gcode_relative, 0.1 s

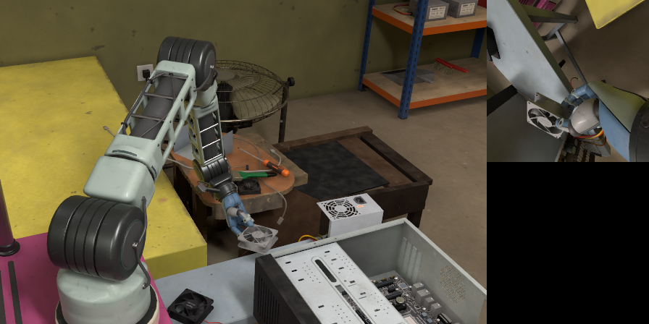R 689 231 506, 30 -95 5, -2 -6 -100, 19, tips 14 25 104, 20 57 105, 6 56 105, -9 36 47, -18 35 43. Camera 160 -904 1453, 35 79 -51, 92 -40 2

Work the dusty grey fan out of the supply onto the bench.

G91 G1 X-3.4 Y-0.6 Z-7.4 A0.5 B-0.1 C-0.6 S3.7
